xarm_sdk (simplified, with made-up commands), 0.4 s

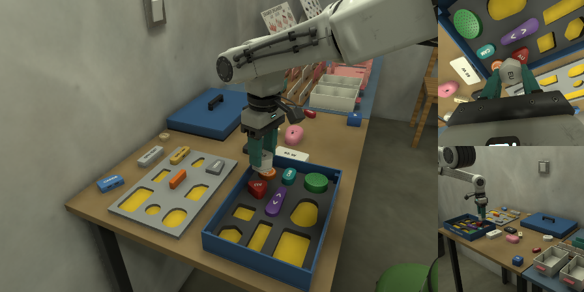R 587 216 102, -1 0 -100, 27 96 0, 43. Base. Camera 391 769 488, 42 -74 -52, -89 -46 -5
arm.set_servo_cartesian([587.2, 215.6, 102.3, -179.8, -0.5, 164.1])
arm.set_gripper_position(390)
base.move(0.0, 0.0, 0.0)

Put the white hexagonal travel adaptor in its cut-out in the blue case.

arm.set_servo_cartesian([588.1, 336.6, 95.3, -180.3, -0.6, 153.5])
arm.set_gripper_position(301)
